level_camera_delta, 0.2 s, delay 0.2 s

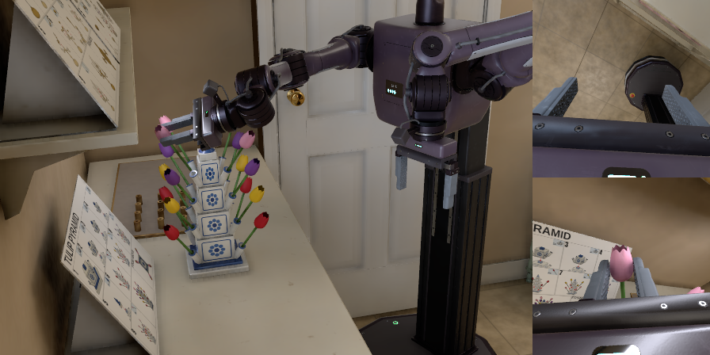R -237 459 1324, -95 29 13, -4 -52 86, 30. L 293 554 1177, 0 100 0, -60 0 80, 110. Base. Camera 852, -2 40 92, 100 5 0

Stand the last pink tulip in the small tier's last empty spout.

R509526514500500500497 L500500500500500500500 B500500500
